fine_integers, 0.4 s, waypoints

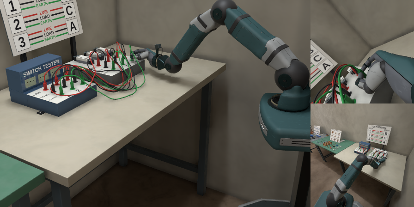R 703 -412 80, 100 3 -6, 3 -100 0, 2, tips 18 34 106, 18 56 108, 6 45 63. Base. Camera 374 1338 667, 11 -90 -43, -99 -12 -1
70332,-41159,8050,-22683,-409,-21445,161,1845,3422,10604,1849,5632,10801,622,4536,6285,0,0,0

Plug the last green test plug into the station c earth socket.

70157,-41381,7650,-22696,-469,-21338,56,1849,4948,9801,2164,4074,9655,624,4451,6283,2,0,-9
